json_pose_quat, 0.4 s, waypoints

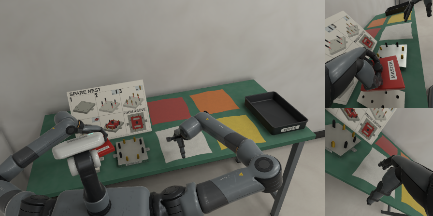R 501 -265 922, 0 0 -100, 99 17 0, 96, tips 17 -13 122, 29 106 123, 6 107 125, -18 107 121. L 543 126 928, -20 -20 -96, -76 64 2, 3, tips 16 -32 107, 25 -58 109, 6 -45 63, -14 -43 56. Base. Camera -386 -205 1778, 82 1 -58, -2 -100 -6
{"right": {"position": [0.501, -0.265, 0.922], "rotation": [0.001, 0.645, 0.764, -0.002], "gripper": 0.096, "thumb": [0.017, -0.013, 0.122], "index": [0.029, 0.106, 0.123], "middle": [0.006, 0.107, 0.125], "ring": [-0.018, 0.107, 0.121]}, "left": {"position": [0.543, 0.126, 0.928], "rotation": [0.133, 0.418, -0.897, 0.052], "gripper": 0.003, "thumb": [0.016, -0.032, 0.107], "index": [0.025, -0.058, 0.109], "middle": [0.006, -0.045, 0.063], "ring": [-0.014, -0.043, 0.056]}, "base": [0.000, 0.000, 0.000]}

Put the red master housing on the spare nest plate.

{"right": {"rotation": [0.000, 0.645, 0.764, -0.002]}, "left": {"position": [0.580, -0.005, 0.912], "rotation": [0.142, 0.260, -0.955, 0.029], "gripper": 0.000, "thumb": [0.020, -0.042, 0.103], "index": [0.024, -0.046, 0.101], "ring": [-0.013, -0.042, 0.057]}}
